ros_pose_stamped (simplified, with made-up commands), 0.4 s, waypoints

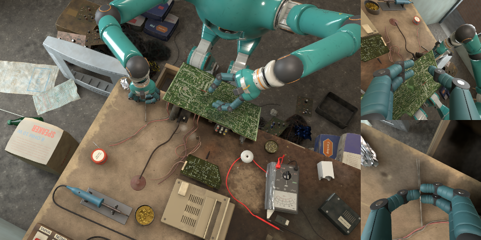R 613 -152 698, 0 1 -100, -46 89 0, 0, tips 0 -9 128, 12 7 129, -12 6 129. L 604 109 924, 28 -67 -69, -58 -69 43, 28, tips 0 23 146, 12 -22 147, -12 -22 147. Camera 1040 192 1766, -35 -16 -92, -41 91 -1
right_pose: {position: {x: 0.6129, y: -0.1515, z: 0.6977}, orientation: {x: -0.239, y: 0.971, z: 0.003, w: 0.003}}
right_gripper: {position: 0.0000}
right_thumb: {thumb_x: 0.0000, thumb_y: -0.0095, thumb_z: 0.1277}
right_index: {index_x: 0.0115, index_y: 0.0067, index_z: 0.1290}
right_middle: {middle_x: -0.0115, middle_y: 0.0056, middle_z: 0.1292}
left_pose: {position: {x: 0.6043, y: 0.1087, z: 0.9244}, orientation: {x: 0.886, y: -0.244, z: 0.242, w: 0.311}}
left_gripper: {position: 0.0281}
left_thumb: {thumb_x: 0.0000, thumb_y: 0.0233, thumb_z: 0.1455}
left_index: {index_x: 0.0115, index_y: -0.0219, index_z: 0.1466}
left_middle: {middle_x: -0.0115, middle_y: -0.0219, middle_z: 0.1466}

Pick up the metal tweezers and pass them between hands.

right_pose: {position: {x: 0.6134, y: -0.1520, z: 0.7115}, orientation: {x: -0.242, y: 0.970, z: 0.016, w: 0.007}}
right_thumb: {thumb_x: 0.0000, thumb_y: -0.0058, thumb_z: 0.1270}
right_index: {index_x: 0.0115, index_y: 0.0027, index_z: 0.1284}
right_middle: {middle_x: -0.0115, middle_y: 0.0019, middle_z: 0.1285}
left_pose: {position: {x: 0.6045, y: 0.1085, z: 0.9242}, orientation: {x: 0.886, y: -0.244, z: 0.241, w: 0.311}}
left_gripper: {position: 0.0285}
left_thumb: {thumb_x: 0.0000, thumb_y: 0.0236, thumb_z: 0.1460}
left_index: {index_x: 0.0115, index_y: -0.0220, index_z: 0.1460}
left_middle: {middle_x: -0.0115, middle_y: -0.0220, middle_z: 0.1460}
